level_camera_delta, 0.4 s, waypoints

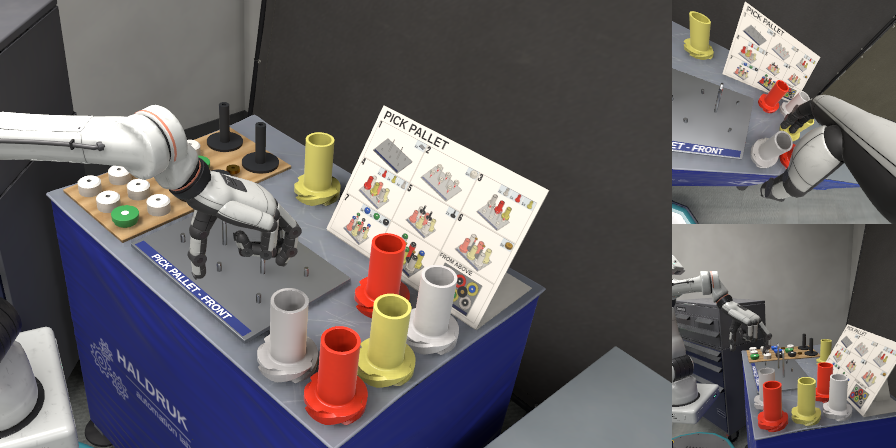R -106 820 1016, 0 100 0, 92 0 39, 113, tips 21 -1 177, 34 131 178, 9 135 178, -14 57 94, -30 55 85. Base. Camera 1053, 4 59 81, 100 -6 0

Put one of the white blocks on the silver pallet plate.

R450518584500504500464t500519500i500483500m500480500r500500500l500500500 B500500500
